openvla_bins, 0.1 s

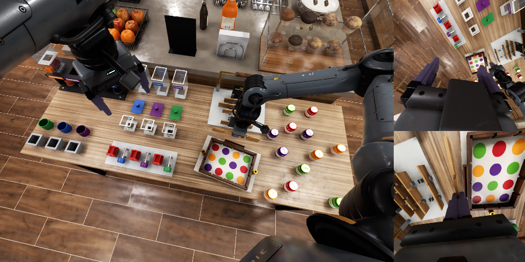R 173 11 797, 0 40 92, -27 88 -38, 4. L -170 -81 431, 0 40 91, 80 -55 24, 94. Base. Camera 1605, 0 -40 -91

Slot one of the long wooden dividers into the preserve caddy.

123 145 121 128 129 131 1 128 128 128 128 128 128 255 128 128 128
